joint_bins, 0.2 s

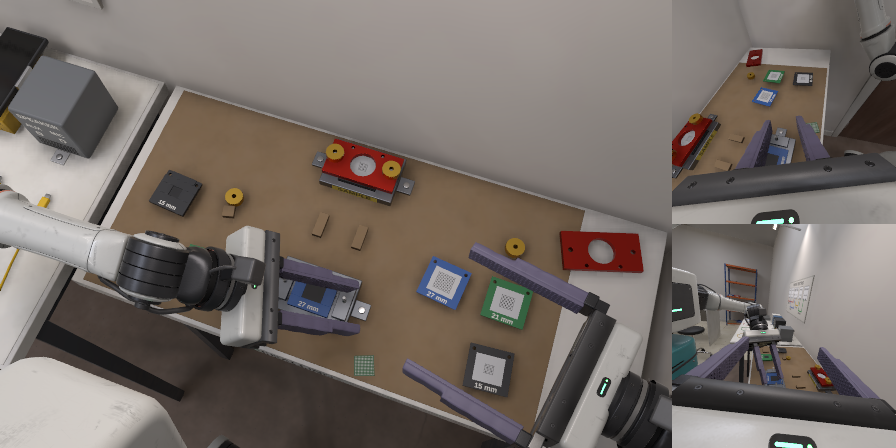R joints 34 12 12 107 101 -100 143, 434 -95 228, 3 100 -7, 100 -3 -1, 128. L joints 74 53 -77 134 -117 51 27, 421 20 70, 39 -65 -66, -86 -52 0, 45. Torso joints 288. Camera 252 -98 844, 31 22 -92, 51 -86 -4

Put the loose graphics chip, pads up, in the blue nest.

128 128 128 128 128 128 128 255 128 128 128 128 129 128 127 90 128
